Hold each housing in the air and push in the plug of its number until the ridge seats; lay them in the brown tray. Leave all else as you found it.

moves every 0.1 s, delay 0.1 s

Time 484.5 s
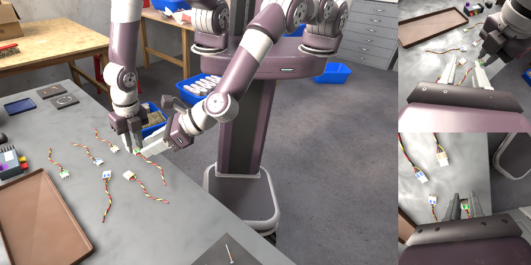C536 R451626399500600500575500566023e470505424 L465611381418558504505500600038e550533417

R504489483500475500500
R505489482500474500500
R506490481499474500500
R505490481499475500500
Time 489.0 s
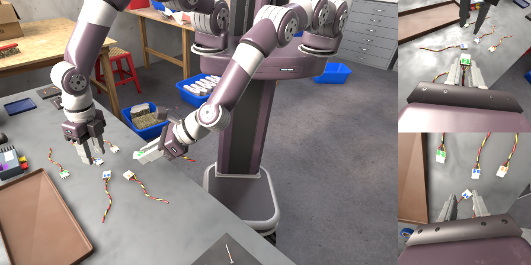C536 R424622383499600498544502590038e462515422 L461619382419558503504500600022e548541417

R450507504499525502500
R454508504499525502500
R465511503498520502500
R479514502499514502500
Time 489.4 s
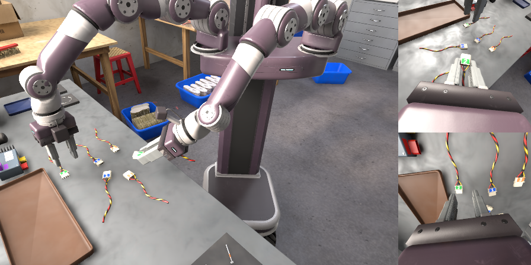C536 R404626385498600497572504569038e452529425 L461619382419559503504500600022e548541417

R491510501499507501500
R498503500499503501500
hold
hold
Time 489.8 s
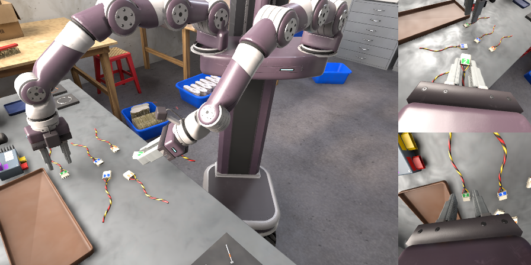C536 R400630385496600496578505562038e449536426 L461619382419559503504500600022e548541417

R501498501
hold
R501503501
R501511501
R501516501
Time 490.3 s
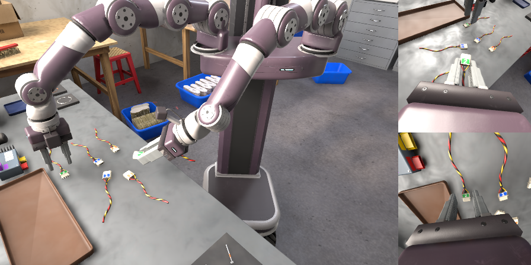C536 R400630385496600496578505562038e449537426 L461619382419559503504500600022e548541417

R501514501
R501509501
R501505501
R502503501
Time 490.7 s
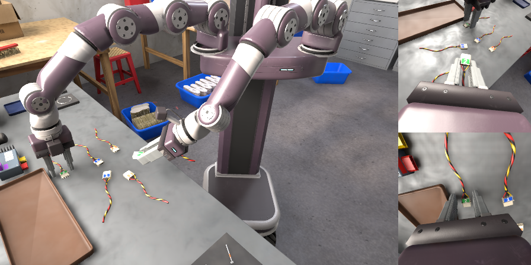C536 R400637385496600496578505562038e448542425 L461619382419559503504500600022e548541417

hold
R501499501
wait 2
R501499501500500500462
hold
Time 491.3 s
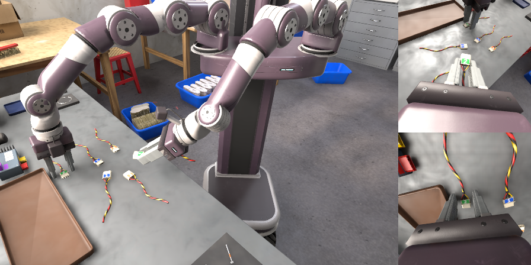C536 R400638385496600496578505562038e448543425 L461619382419559503504500600022e548541417

hold
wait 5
R502498501
hold
hold
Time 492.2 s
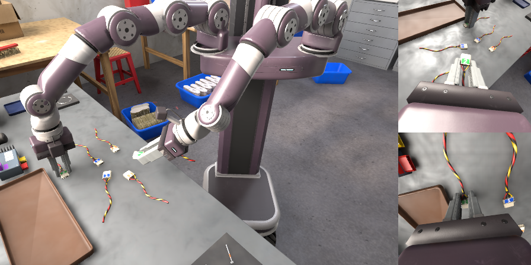C536 R400638385496600497578505562020e448543425 L461619382419559503504500600022e548541417

hold
R505483501500497500500
R511469501500493500500
R524468500500486500500
R537478500500479500500
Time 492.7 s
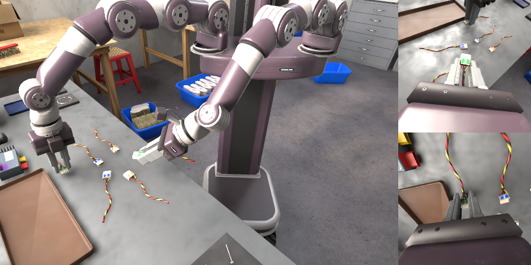C536 R401634385496600496576506565020e450536425 L461619382419559503504500600022e548541417

R545484499500475500500
R550487499501474499500
R552487499501474499500
R553487498500474499500
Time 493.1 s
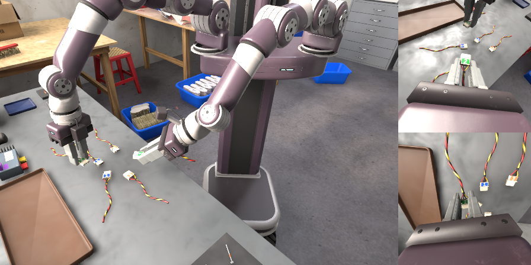C536 R419625384497600495550506587020e458519424 L461619382419559503504500600022e548541417

R550487498500475499500
R547489499500477499500
R537491500500482499500
R526493500500487499500
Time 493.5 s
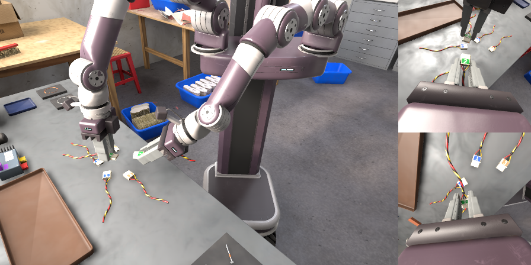C536 R439620382499600494516506599020e468508422 L461619382419558503504500600022e548541417

R515496500 L501499501
hold
R502499501500499500500
hold
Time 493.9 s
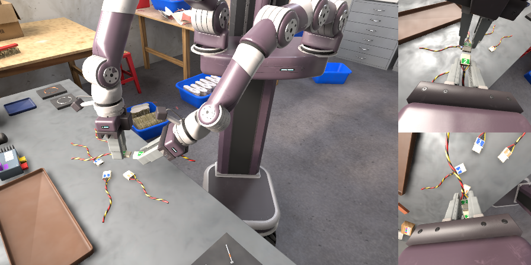C536 R446618382501600494505506600020e472506422 L461619382419559503504500600022e548541417

hold
R504499501500501500500
R507499501
R507499501
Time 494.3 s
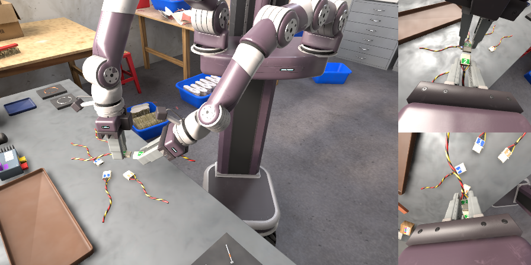C536 R446618382501600494504506600020e472506422 L461619382419559503504500600022e548541417

hold
R503499501
R504499501
R505499500
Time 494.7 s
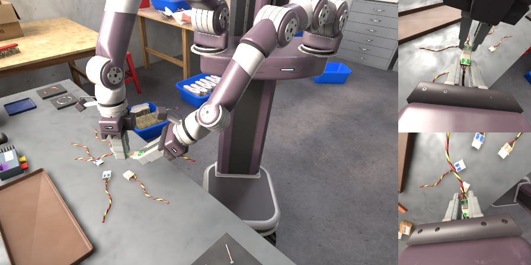C536 R448618382501600495505505600020e473505422 L461619382419559503504500600022e548541417

R505498501
hold
R504499501
hold
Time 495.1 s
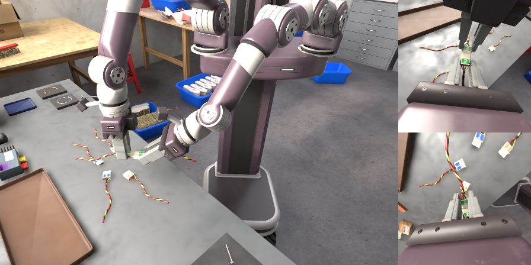C536 R449618382500600494504506600020e473505421 L462619382419559503504500600022e548541417

hold
R499499501
R495499502
R495499502
hold
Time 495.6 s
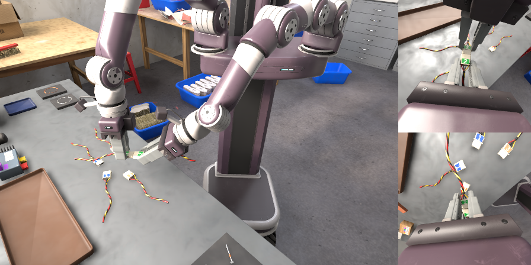C536 R447618382501600495505505600020e472505422 L461619382419559503504500600022e548541417

hold
hold
R502498500
hold
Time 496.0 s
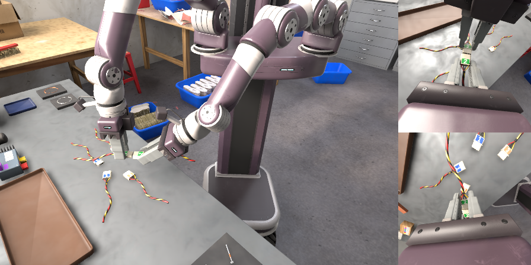C536 R447618382501600495505505600020e472505422 L461619382419558503504500600022e548541417

R503499500
R504499501
R504499501
R504499501
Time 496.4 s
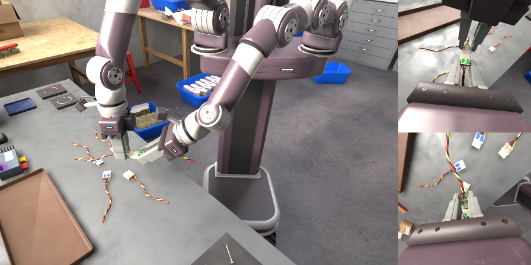C536 R448618382501600494505505600020e473505421 L461619382419559503504500600022e548541417

R504499501
R504498501
hold
R503499501
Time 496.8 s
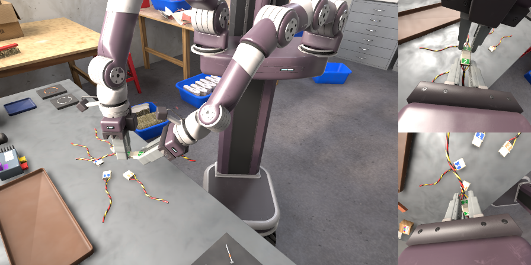C536 R449618382500600494505506600020e473505421 L461619382419559503504500600022e548541417

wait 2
R505499501500500499500 L499499501
R507499501 L498499501500500501500
R509499501 L497498502
R510498501500500498500 L496498502
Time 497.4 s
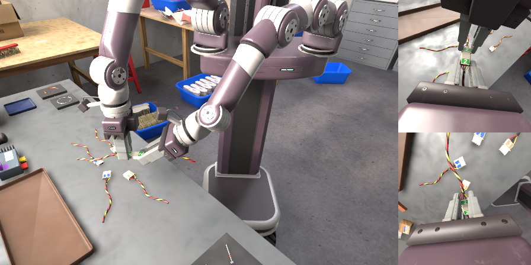C536 R450618381500600494505506600020e474505421 L461619382419558503504500600022e548541417

R511498502 L495498502
R511499502501500497500 L493499503
R511499502 L492499503
R510499502
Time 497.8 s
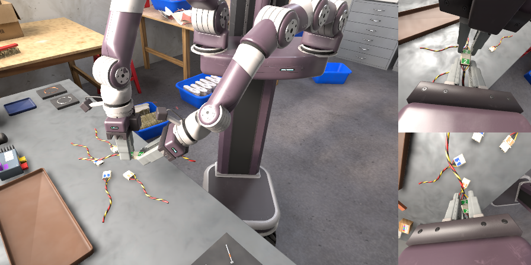C536 R451618381500600494505506600020e475504421 L461619382419559503504500600022e548541417

hold
hold
hold
R506499503 L495498503
R503499503500500498500 L498498503
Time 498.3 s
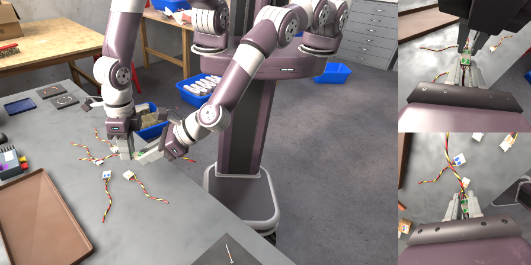C536 R452618381500600494505506600020e475504421 L461619382419559503504500600022e548541417

R501499503500500499500 L500499502
R499499502 L502499502
L502499501
R501499501 L501498501
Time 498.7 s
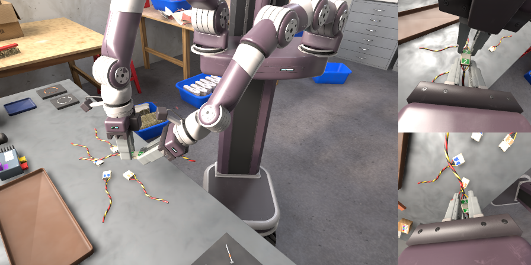C536 R452618381501600494505505600020e475504421 L461619382419558503504500600022e548541417

hold
L501498501
hold
hold
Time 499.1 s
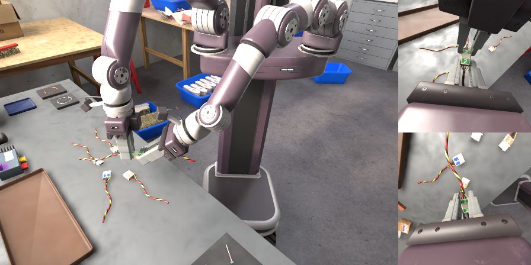C536 R452618381501600494505506600020e475504421 L461619382419558503504500600022e548541417

L501499501500499500516
R501499501
L501499501
hold
hold
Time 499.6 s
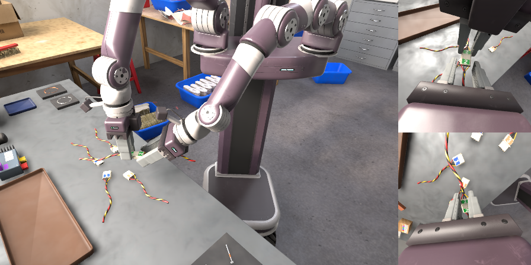C536 R452618381501600495505505600020e474504421 L461619382419558502503500600038e548541417

hold
hold
hold
L502499502
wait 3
L507488500
R499500501 L513478498
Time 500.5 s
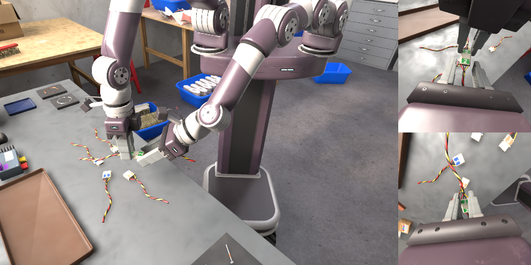C536 R452618381501600494505505600020e474504421 L461619382419558502503500600038e548541418

R488505499499502501500 L519477491500501501500
R476509496497505502500 L522484485
R467508488494511503500 L520491483
R462504481491516505500 L515495485
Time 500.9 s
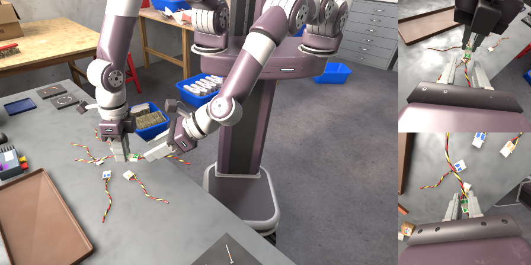C536 R446621381500600493508507599020e471508421 L468612378418558503504500600038e552533415

R458500476489519506500 L509498493
R456497472488520506500
R455496471488520506500
R454497471488520507500
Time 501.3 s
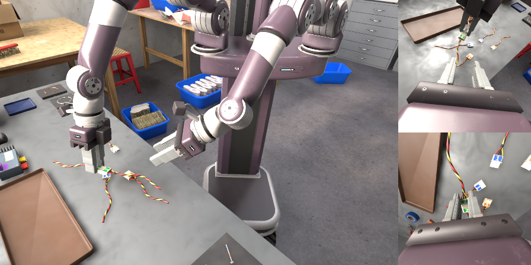C536 R429622371490598481532521592020e465514420 L472610374418558503504500600038e554533413

R454497471488520507500
R455497471488520506500
R459500474488520506500
R464505478489518506500
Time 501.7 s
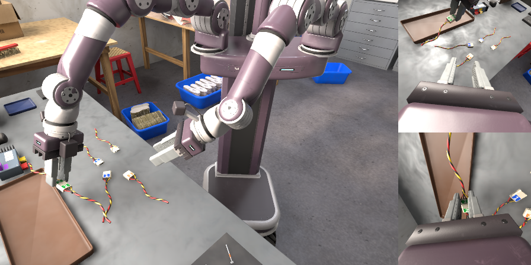C536 R412622360477593472552536578020e460525418 L472611374418558503504500600038e554533413

R476513485493511505500
R488521492
R496520497
R500515500
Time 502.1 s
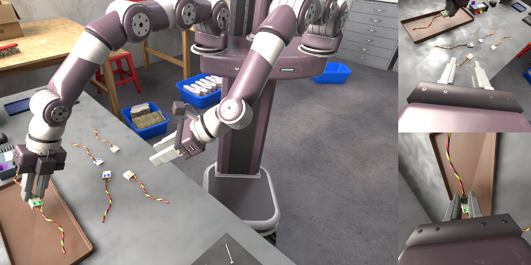C536 R398628352465588467563548561020e458540416 L472611374418558503504500600038e554533413

R501509501
R501505501
R501503501
hold
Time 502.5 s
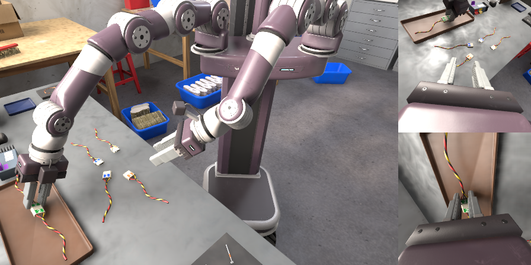C536 R398633352465588467563548561020e458545416 L472610374418558503504500600038e554533413

hold
hold
R502498501500500500510
R502498501500500500507
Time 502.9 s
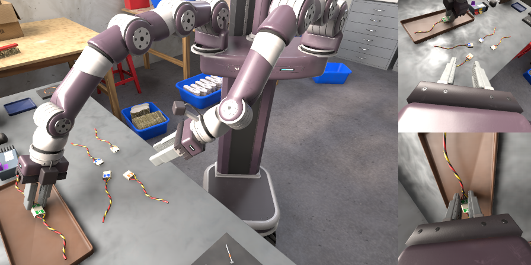C536 R398634352465588467563548561020e458546416 L472611374418558503504500600038e554533413

R501498501
hold
hold
hold
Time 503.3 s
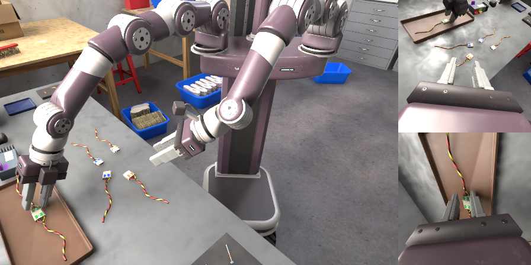C536 R398634352465588467563548561027e458546416 L472611374418558503504500600038e554533413

R508483507501500499500
R516470514503499497500
R529470523506498495500
R541480530508497492500
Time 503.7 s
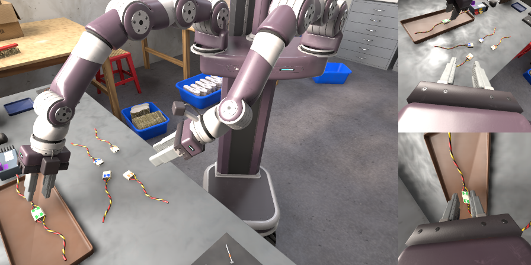C536 R402626355467589469564545563027e458537417 L472611374418558503504500600038e554533413

R549492533510497490500
R552501533511496490500
R552506534512496490500
R553506535512496489500
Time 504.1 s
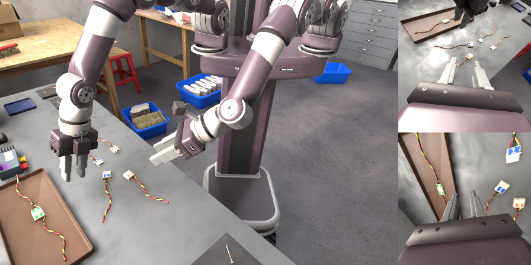C536 R421624368480596480565528571027e464520419 L472611374418558503504500600038e554533413

R553505535512496489500
R550506532512496489500
R538511525510496491500
R525515517507497493500
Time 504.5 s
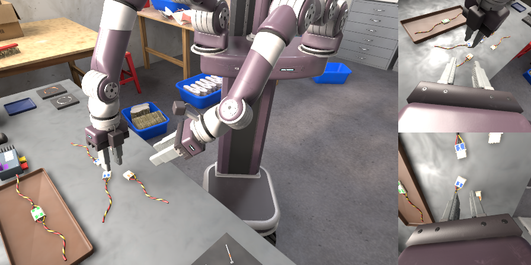C536 R442627381495600495563507577027e469513419 L472610374418558503504500600038e554533413

R513510509504499495500
hold
hold
hold
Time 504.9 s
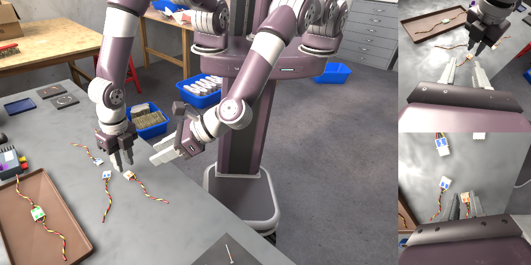C536 R446630384500600500562500578027e470515418 L472611374418558503504500600038e554533413

R501506501500500500511
R501514501
R500515501
R501511501
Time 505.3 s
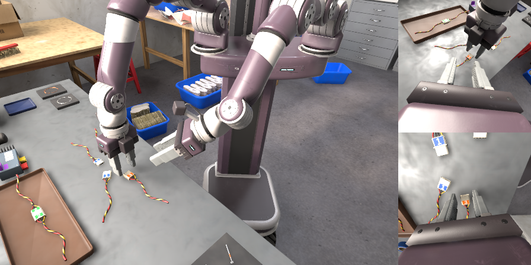C536 R446633384500600500562500578038e469517417 L472610374418558503504500600038e554533413

R501507501
R501504501
hold
hold
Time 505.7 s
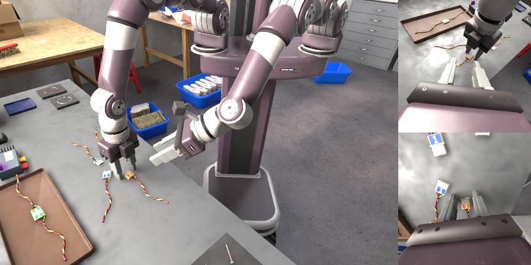C536 R446638384500600500562500578038e468521416 L472610374418558503504500600038e554533413

R501499501
hold
R501499501500501501462
hold
R501498501500500500500
hold
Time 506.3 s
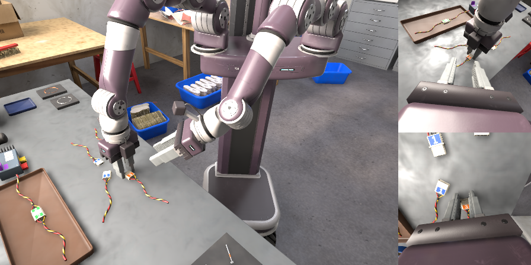C536 R446638384500600500563500578023e469521416 L472611374418558503504500600038e554533413

hold
hold
R504484499500497500500
R507469498500494500500
R510469496500489500500
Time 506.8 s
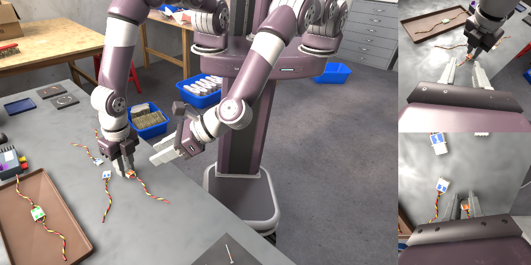C536 R447636384500600500562500579023e469519416 L472611374418558503504500600038e554533413

R513479494500485500500
R515486491500482500500
R515487490500481500500
R517487490500481500500
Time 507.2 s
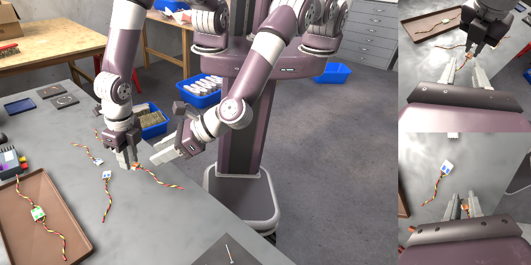C536 R452625380500600500541500591023e474512417 L472611374418558503504500600038e554533413

R518486490500482500500
R518487490500482500500
R517488491500483500500
R512491493500487499500
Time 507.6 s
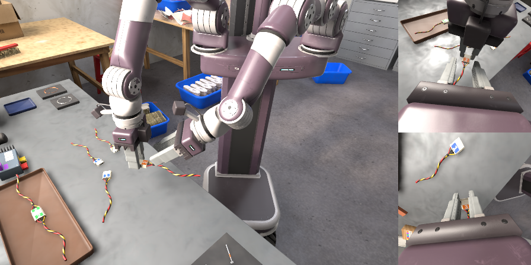C536 R459620375499600500515500599023e479508416 L472610374418558503504500600038e554533413

R509493496500492499500
R505496499500496500500
R502498500
hold
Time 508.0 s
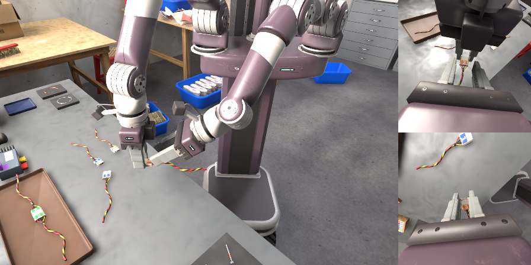C536 R462618374500600500504500600023e482507416 L472611374418558503504500600038e554533413

hold
L498508501
L494516502
L494518502
L496512502
